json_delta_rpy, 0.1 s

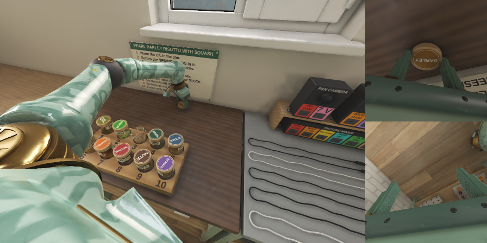R 29 -605 728, 0 -1 -100, -1 100 -1, 110. L 623 443 843, 21 -5 -98, 25 97 1, 54. Base. Head 40 45. Camera 154 52 1312, 54 45 -71, 64 -77 0

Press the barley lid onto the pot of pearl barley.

{"left": {"position": {"x": -8.5, "y": -0.7, "z": 13.4}, "rotation": {"roll": -0.2, "pitch": 0.2, "yaw": -1.4}, "grip": 0.37}}
